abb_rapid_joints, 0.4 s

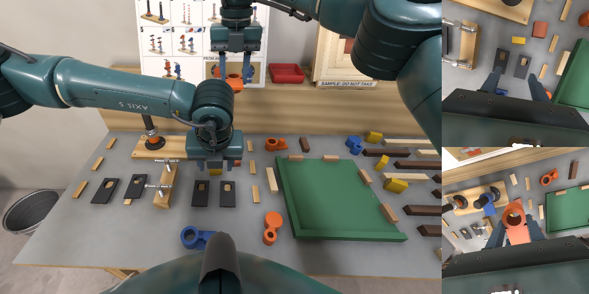R joints 113 -3 -110 36 -61 98 38, 584 -36 288, -1 -1 -100, -2 -100 1, 44. L joints 101 18 -100 112 -97 82 95, 408 11 145, 25 1 -97, 1 -100 -1, 57. Torso joints 363. Base. Head 0 44. Camera 112 -2 495, 72 0 -69, 0 -100 0
T_ROB_R: MoveAbsJ [112.7,-2.6,-109.6,36.5,-60.7,97.6,37.9], vmax, fine, tool0;
T_ROB_R: g_MoveTo 43.7;
T_ROB_L: MoveAbsJ [101.0,18.3,-99.5,111.9,-97.2,81.8,95.0], vmax, fine, tool0;
T_ROB_L: g_MoveTo 56.9;
Set_torso [362.9];
Set_base [0.0,0.0,0.0];
Set_head [-0.1,43.9];

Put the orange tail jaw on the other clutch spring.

T_ROB_R: MoveAbsJ [112.9,-2.6,-109.5,36.6,-60.7,97.7,38.0], vmax, fine, tool0;
T_ROB_R: g_MoveTo 34.9;
T_ROB_L: MoveAbsJ [101.1,18.4,-99.5,112.0,-97.2,81.8,95.1], vmax, fine, tool0;
Set_base [2.9,31.0,-0.1];
